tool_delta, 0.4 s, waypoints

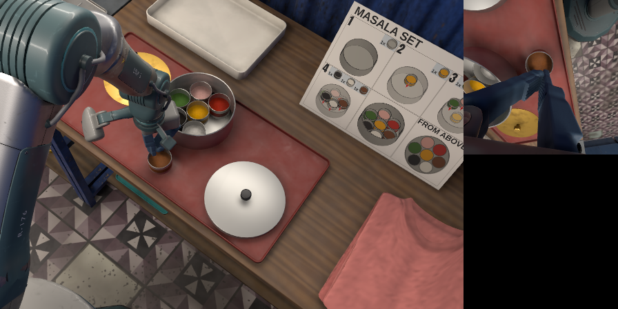R -110 973 512, 0 100 0, -94 0 -33, 0. Base. Camera 1050, 6 89 46, 100 -7 0

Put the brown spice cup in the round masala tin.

R507499504500500500500 B500500500
